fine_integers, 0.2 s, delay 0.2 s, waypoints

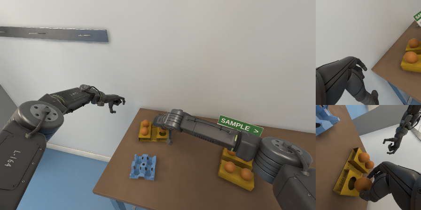R 630 35 81, 51 -21 -83, 37 93 -1, 21, tips 12 16 105, 13 62 105, 5 38 53, -9 36 47, -18 36 42. L 727 285 110, 12 -27 -96, -84 48 -24, 38, tips 12 -5 96, 13 -74 97, 5 -37 63, -8 -34 56, -18 -33 50. Base. Camera 143 10 569, 81 8 -58, 10 -100 0
62974,3459,8126,4772,25170,-1590,2125,1220,1630,10463,1252,6250,10527,529,3779,5290,-861,3555,4659,-1847,3551,4237,72743,28524,10997,15152,-26775,4550,3778,1239,-485,9592,1252,-7390,9687,510,-3657,6288,-820,-3367,5592,-1829,-3291,5045,0,0,0

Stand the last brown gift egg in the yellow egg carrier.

62877,3485,5515,4779,25335,-1667,609,1331,2835,10246,1381,5143,10327,530,3734,5315,-873,3574,4649,-1814,3551,4224,72749,28535,10991,15168,-26783,4589,3802,1303,-444,9622,1255,-7406,9688,531,-3659,6249,-836,-3335,5538,-1721,-3284,5022,0,6,7
